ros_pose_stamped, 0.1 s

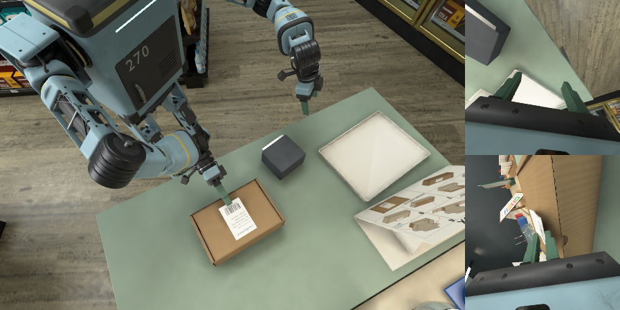R 505 -215 882, 83 -36 -42, -38 19 -91, 12. L 564 240 938, 26 4 -97, -13 99 1, 80. Base. Camera 714 -398 1703, -31 36 -88, 83 56 -7
right_pose: {position: {x: 0.5055, y: -0.2150, z: 0.8819}, orientation: {x: -0.456, y: 0.709, z: -0.446, w: 0.300}}
right_gripper: {position: 0.0120}
left_pose: {position: {x: 0.5640, y: 0.2404, z: 0.9376}, orientation: {x: -0.062, y: 0.990, z: 0.012, w: 0.130}}
left_gripper: {position: 0.0802}
base: {forward: 0.0000, left: 0.0000, turn_left: 0.000}

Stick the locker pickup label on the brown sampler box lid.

right_pose: {position: {x: 0.5056, y: -0.2150, z: 0.8820}, orientation: {x: -0.457, y: 0.709, z: -0.445, w: 0.300}}
left_pose: {position: {x: 0.5639, y: 0.2405, z: 0.9375}, orientation: {x: -0.062, y: 0.990, z: 0.011, w: 0.130}}
base: {forward: 0.0003, left: 0.0000, turn_left: 0.000}
